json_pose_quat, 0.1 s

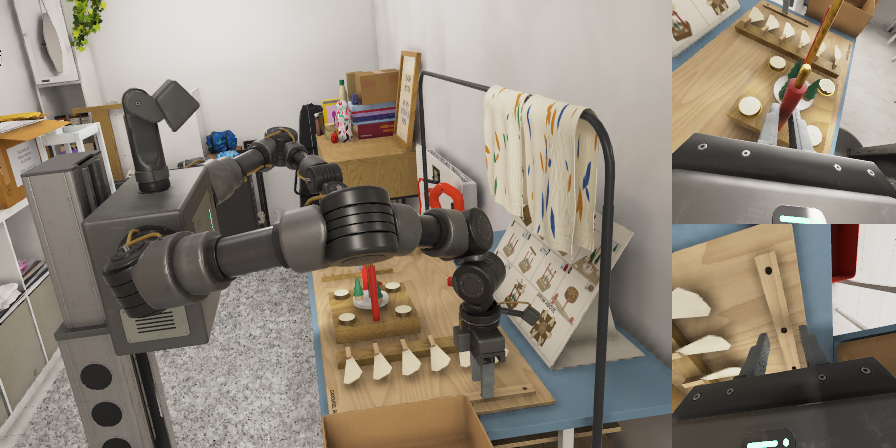R 619 -283 783, 0 0 -100, 0 -100 0, 42. L 468 148 858, 21 -78 -59, -96 -26 0, 14. Base. Camera 349 -1137 1407, 5 95 -32, 99 -8 -11
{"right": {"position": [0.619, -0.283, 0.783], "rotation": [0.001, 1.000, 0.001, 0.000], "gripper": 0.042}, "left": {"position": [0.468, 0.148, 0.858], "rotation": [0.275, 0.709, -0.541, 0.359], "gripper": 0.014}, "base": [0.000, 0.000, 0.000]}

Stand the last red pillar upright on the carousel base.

{"right": {"position": [0.619, -0.283, 0.778]}, "left": {"gripper": 0.008}}
